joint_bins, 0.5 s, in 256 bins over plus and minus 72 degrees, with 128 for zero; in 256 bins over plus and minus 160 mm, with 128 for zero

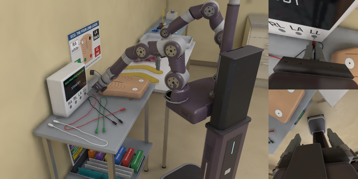R joints -38 14 7 107 0 52 38, 349 34 198, 0 0 -100, 0 -100 0, 94. L joints 29 8 80 49 -107 7 -67, 529 477 62, 55 44 -71, 62 -78 0, 11. Torso joints 697. Base. Camera -763 977 805, 74 -48 -47, -54 -84 -1

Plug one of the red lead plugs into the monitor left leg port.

128 128 128 128 128 128 128 255 128 134 122 128 129 128 126 0 128 128 128 128
